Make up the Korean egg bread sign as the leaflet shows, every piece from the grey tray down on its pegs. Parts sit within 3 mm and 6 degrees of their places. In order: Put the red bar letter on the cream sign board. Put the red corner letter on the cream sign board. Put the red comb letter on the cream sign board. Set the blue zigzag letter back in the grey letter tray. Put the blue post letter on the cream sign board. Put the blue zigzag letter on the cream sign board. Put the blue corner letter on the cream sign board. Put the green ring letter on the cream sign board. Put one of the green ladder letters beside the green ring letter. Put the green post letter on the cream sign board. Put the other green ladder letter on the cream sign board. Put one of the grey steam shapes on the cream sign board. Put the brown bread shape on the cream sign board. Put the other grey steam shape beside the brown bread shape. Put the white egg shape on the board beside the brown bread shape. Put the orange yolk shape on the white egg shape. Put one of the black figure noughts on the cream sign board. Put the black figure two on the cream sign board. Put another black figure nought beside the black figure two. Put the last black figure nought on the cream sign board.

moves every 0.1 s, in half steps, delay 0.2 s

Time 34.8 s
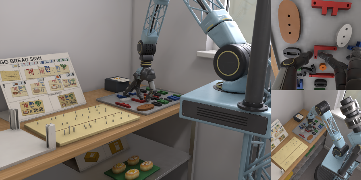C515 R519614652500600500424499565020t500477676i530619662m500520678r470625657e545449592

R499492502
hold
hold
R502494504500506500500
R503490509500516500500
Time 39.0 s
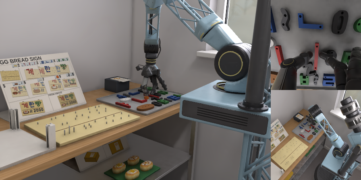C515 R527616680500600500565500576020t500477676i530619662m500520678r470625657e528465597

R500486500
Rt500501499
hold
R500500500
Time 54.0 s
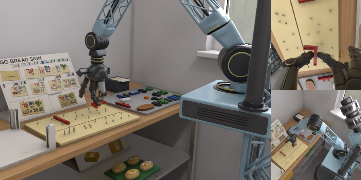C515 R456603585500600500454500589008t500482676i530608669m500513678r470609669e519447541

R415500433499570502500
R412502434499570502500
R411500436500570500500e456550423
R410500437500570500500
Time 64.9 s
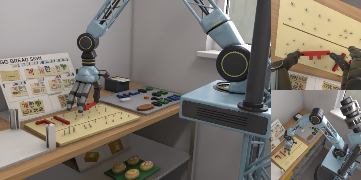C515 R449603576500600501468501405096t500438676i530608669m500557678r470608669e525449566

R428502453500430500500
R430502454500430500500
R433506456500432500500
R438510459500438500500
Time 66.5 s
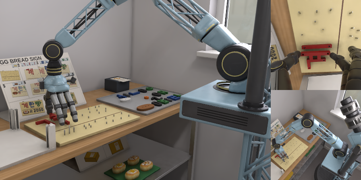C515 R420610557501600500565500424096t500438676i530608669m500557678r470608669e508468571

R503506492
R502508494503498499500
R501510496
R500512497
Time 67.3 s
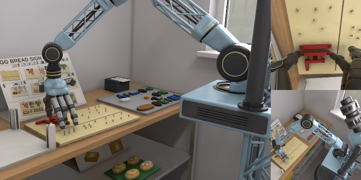C515 R420613555501600502566500425096t500438676i530608669m500557678r470608669e506469570

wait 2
Rt500503500m500495500
R500500500t500501500m500498500
Rt500499500m500501500
R500498500
Rt500499500m500501500
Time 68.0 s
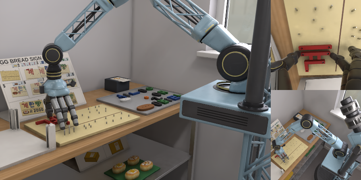C515 R420614555502600502566500425097t500437676i530608669m500558678r470608669e506469570

R500496500t500499500m500501500
R500490500t500496500m500503500
R500482500t500495500i500505497m500506500r500506496
R502472501t500497500i500510494m500505500r500511492
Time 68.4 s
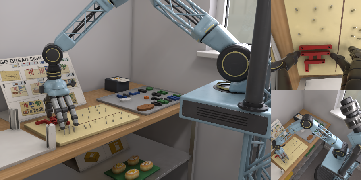C515 R420614555501600502566500425100t500436676i530608669m500559678r470608669e506469570

R500468500t500499500i500511493r500512491
R500476500t500501500i500510492r500510493
Ri500507494r500507495
Rr500504497
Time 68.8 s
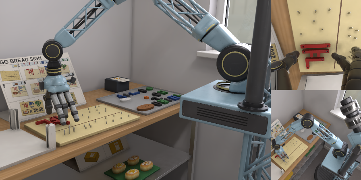C515 R420608555501600502566501425108t500433676i530618662m500564678r470618662e508466569

R500500500r500502498
hold
R502490501t500503500i500501499m500496500
R507476505t500507500m500492500
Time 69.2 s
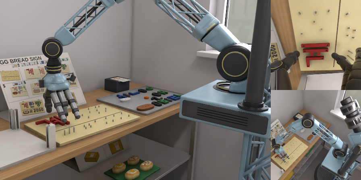C515 R420608555501600502566501425107t500434676i530624658m500564678r470623659e508466569

R525468520500498500500t500510500m500489500
R552476544t500510500m500489500
R578490566498498499500t500508500m500489500
R595498581498498499500t500506500m500495500
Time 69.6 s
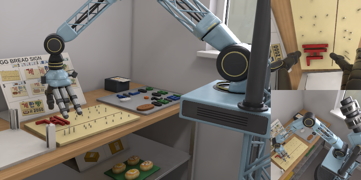C515 R425603559501600502567501426089t500442676i530625657m500554678r470622659e514461571

R605500587t500506500m500495500
R608498590500498500500t500504500m500496500e573458536
R608498590500496500500t500505500m500496500e574462534
R608500587t500505500e574466534
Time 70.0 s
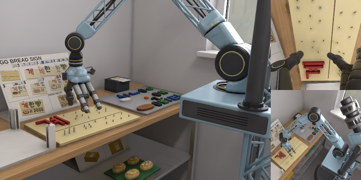C515 R445603576501600502568501427075t500448676i530625657m500547678r470622659e527453579

R608502590498498499500t500501500e573472536
R608500590498498499500t500503500i500496504m500494500r500500499
R608500590t500501500i500501500m500499500r500503497
R606500589498498499500t500502500i500500501m500498500r500503497
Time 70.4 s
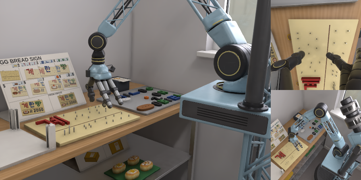C515 R467603593500600501570500428069t500451676i530624657m500544678r470621660e543447586

R606500589500496497500i500501499m500502500
R606500589r500505496
R609500588500498500500t500501500
R608498590500498500500
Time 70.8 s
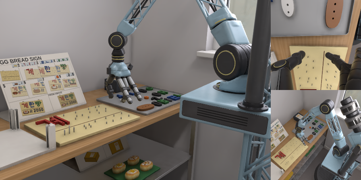C515 R489603611501600500571500430067t500453676i530624658m500543678r470621660e558443593

R610500591
R606500589500498500500
R608502587500496500500
R609500588
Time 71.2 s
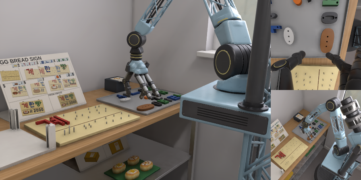C515 R510603629500600500572500431067t500453676i530624657m500544678r470625657e573442598

R599500581e558502518
R581500569501498498500
R568500557
R566500553e560512522
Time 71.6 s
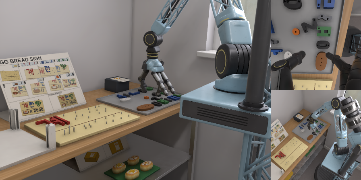C515 R530603645500600500574500433067t500453676i530624657m500544678r470625657e586442602

R567498554500500500500e579520530
R567500554e590526536
R566502553500498500500e593530535
R568502557e598538534
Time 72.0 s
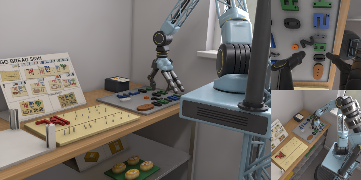C515 R543603655500600500575500433067t500453676i530624657m500544678r470625657e601445608

R574504559500498500500e606546533
R572510557e605554534
R564518552e596556533
R547526540500500500500e576556531
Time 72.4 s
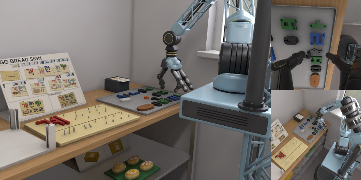C515 R557604667500600500576500435067t500453676i530624657m500544678r470625657e622454615

R530530523e555552529
R513526509e536538522
R503514502e516518511
hold
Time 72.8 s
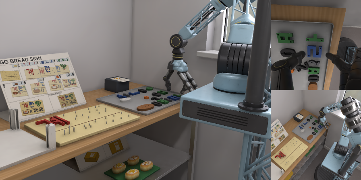C515 R564609673500600499576500435067t500453676i530624657m500544678r470625657e634464620

hold
hold
R493508503
R487518505501498498500
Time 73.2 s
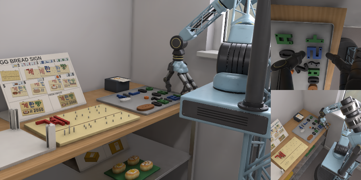C515 R564610673500600500576500435067t500453676i530624657m500544678r470625657e635465621

R488528504
R494532501
R498528499
R500522500500500500500
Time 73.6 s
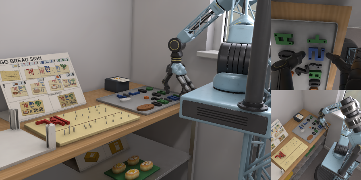C515 R562614673501600500576499435067t500453676i530624657m500544678r470625657e632468624

hold
hold
R500502500
hold
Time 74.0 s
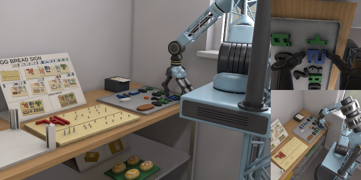C515 R562617674501600500576500435067t500454676i530624657m500544678r470625657e632469625

hold
Rt500503500m500497500
Rt500505500m500495500
hold
Rt500505500m500495500
Rt500505500m500495500
Rt500505500
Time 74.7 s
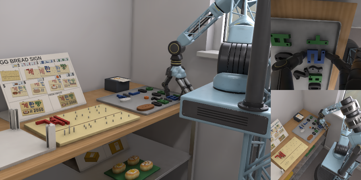C515 R562617674500600500576500435060t500457676i530624657m500540678r470625657e632469625

Rt500501500m500499500
Rt500503499i500496503m500495499r500497503
Ri500494505r500494505
Rt500504499i500493506m500494499r500493506
R501492498t500504500i500492506m500495500r500494505
R501474498i500492506r500493505
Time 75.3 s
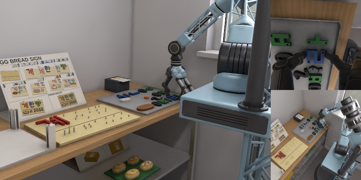C515 R562617674500600500576500435057t500458675i530620661m500538678r470621660e632469625

R491452492
R473436479i500495504m500495499r500496503
R443440460i500496502r500495503
R416456439e454468485
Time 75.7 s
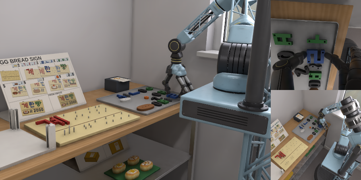C515 R561611673501600500576500435056t500459676i530612667m500538678r470613666e631464621

R397478424
R392492420500502500500
R391498419
R389500418
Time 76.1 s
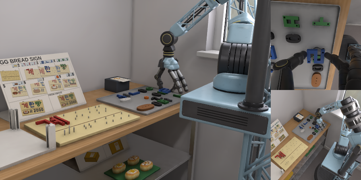C515 R544603660501600500576500435056t500459676i530608669m500538678r470609669e619458619

R390502416
R391500419499502502500e421500506
R391500419
R392500420
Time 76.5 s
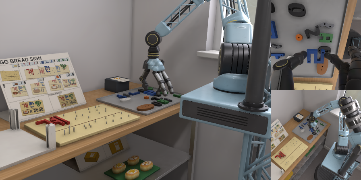C515 R522603644501600501575500434056t500459676i530608669m500538678r470609669e602456620

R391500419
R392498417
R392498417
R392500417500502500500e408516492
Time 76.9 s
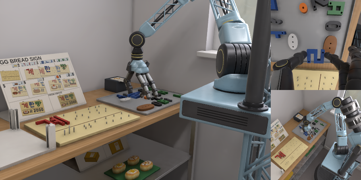C515 R501603628501600500575499433056t500459676i530608669m500538678r470609669e583457619

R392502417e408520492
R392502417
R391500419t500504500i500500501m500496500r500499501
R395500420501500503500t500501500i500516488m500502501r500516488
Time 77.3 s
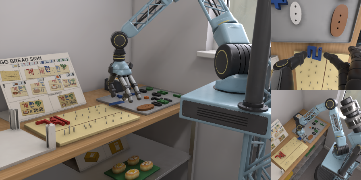C515 R479603611502600500574499433050t500461676i530608669m500534677r470609669e564461617

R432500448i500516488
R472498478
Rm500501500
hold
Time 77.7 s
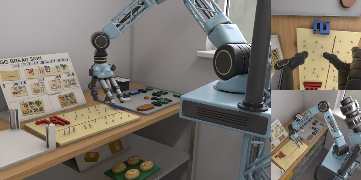C515 R462604598501600501574500433049t500463676i530622659m500535678r470622659e551463614

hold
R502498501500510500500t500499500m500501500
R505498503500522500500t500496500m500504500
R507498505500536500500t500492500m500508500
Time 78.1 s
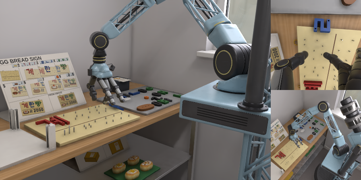C515 R462603598500600501574500432049t500462676i530624657m500535678r470624657e552463613

R510498507500546500500t500492500m500508500
R513498509500558500500
R515500510500566500500
R515500510500570500500
